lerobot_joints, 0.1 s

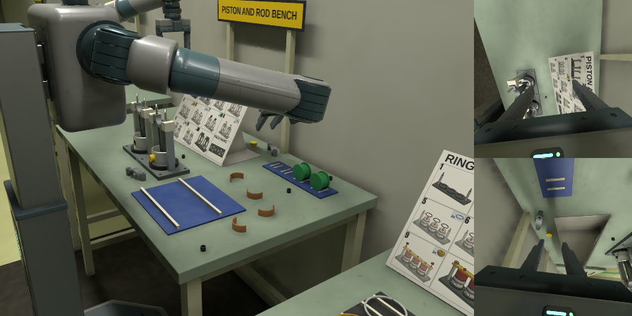R joints 75 34 -89 93 94 -41 -24, 675 1 137, 17 68 -71, -97 24 0, 46. L joints 93 65 -73 117 100 -107 145, 501 379 329, 0 0 -100, 100 3 0, 100. Torso joints 800. Base. Camera -222 -1140 604, 52 77 -38, 83 -56 1
{"right_j1.pos": 75.0, "right_j2.pos": 33.6, "right_j3.pos": -89.0, "right_j4.pos": 93.1, "right_j5.pos": 93.6, "right_j6.pos": -41.0, "right_j7.pos": -24.3, "right_grip.pos": 36, "left_j1.pos": 93.3, "left_j2.pos": 65.3, "left_j3.pos": -73.4, "left_j4.pos": 116.5, "left_j5.pos": 100.3, "left_j6.pos": -106.7, "left_j7.pos": 144.6, "left_grip.pos": 78, "t1.pos": 800.1, "forward.pos": 0.0, "left.pos": 0.0, "turn_left.pos": 0.0}

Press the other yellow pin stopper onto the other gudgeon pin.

{"right_j1.pos": 74.0, "right_j2.pos": 28.1, "right_j3.pos": -89.4, "right_j4.pos": 87.2, "right_j5.pos": 93.0, "right_j6.pos": -39.6, "right_j7.pos": -24.5, "right_grip.pos": 36, "left_j1.pos": 93.1, "left_j2.pos": 65.3, "left_j3.pos": -73.5, "left_j4.pos": 116.6, "left_j5.pos": 100.1, "left_j6.pos": -106.5, "left_j7.pos": 144.6, "left_grip.pos": 78, "t1.pos": 802.0, "forward.pos": 0.1, "left.pos": 0.0, "turn_left.pos": 0.0}
